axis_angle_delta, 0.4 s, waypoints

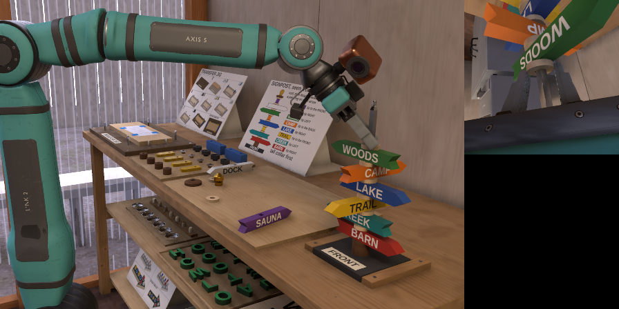R 545 -435 1078, 41 -53 -75, 79 61 1, 34. Camera -241 -982 1288, 61 75 -26, 78 -62 1

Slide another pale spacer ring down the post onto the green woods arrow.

position: 0.0 0.1 0.0; rotation: 0.86 -0.51 0.01 0.5; gripper: 5.7
